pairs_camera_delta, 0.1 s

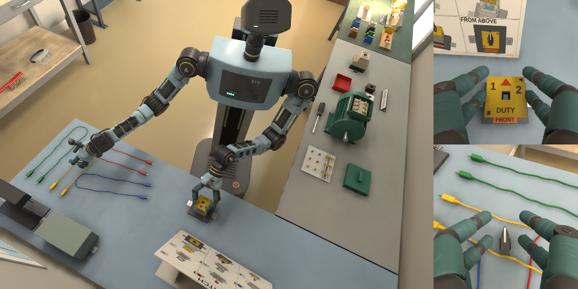R -625 58 1131, -77 30 56, 6 -85 53, 34, tips 19 -25 131, 19 25 131, -19 25 131, -19 -25 131. L -58 240 1031, -39 90 19, -90 -42 14, 41, tips 19 28 131, 19 -29 131, -19 -33 132, -19 34 132. Base. Camera 1119, 10 -52 -85

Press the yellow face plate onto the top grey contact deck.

R: grip=+1 index index_x=+0 index_y=+0 index_z=+0 middle middle_x=+0 middle_y=+0 middle_z=+0 ring ring_x=+0 ring_y=-1 ring_z=+0 | L: position x=+0 y=+3 z=+5 rotation rx=-0.1 ry=-0.6 rz=+0.3 thumb thumb_x=+0 thumb_y=+1 thumb_z=+0 index index_x=+0 index_y=+0 index_z=+0 middle middle_x=+0 middle_y=+24 middle_z=-6 ring ring_x=+0 ring_y=-26 ring_z=-7 | base forward=+0 left=+0 turn_left=+0.0
